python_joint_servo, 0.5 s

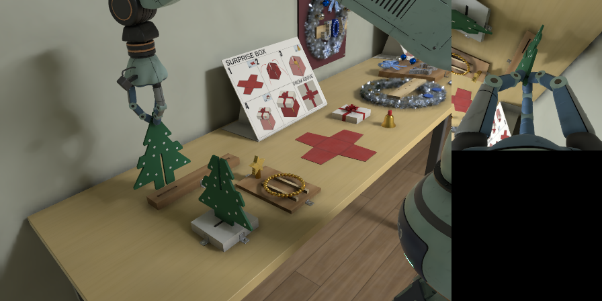R joints 15 41 62 1 67 22, 608 -164 1016, 4 -2 -100, 80 -60 5, 2, tips 0 -11 147, 5 6 144, -7 6 144. Torso joints 282. Base. Camera 273 562 1309, 20 -87 -46, -98 -18 -10
arm.servo_j([0.258, 0.711, 1.083, 0.021, 1.177, 0.377])
arm.gripper.move(0.002)
arm.move_thumb(0.000, -0.011, 0.147)
arm.move_index(0.005, 0.006, 0.144)
arm.move_middle(-0.007, 0.006, 0.144)
torso.move(0.282)
base.move(0.000, 0.000, 0.000)

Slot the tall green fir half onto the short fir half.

arm.servo_j([0.246, 0.493, 1.212, 0.047, 1.298, 0.384])
arm.move_thumb(0.000, 0.009, 0.135)
arm.move_index(-0.003, -0.010, 0.136)
arm.move_middle(0.002, -0.009, 0.135)
